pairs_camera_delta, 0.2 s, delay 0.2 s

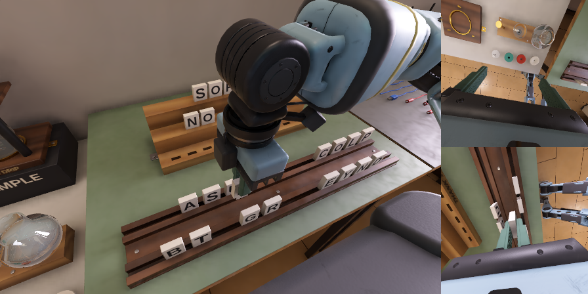R 37 64 349, -1 69 72, 40 66 -63, 11. L -463 106 139, 0 69 72, 91 -29 28, 110. Base. Head -24 46. Camera 1290, 0 -69 -72

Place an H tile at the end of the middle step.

R: position x=+56 y=-64 z=+44 grip=-11 | L: position x=+0 y=+0 z=+0 | base forward=+0 left=+0 turn_left=+0.0
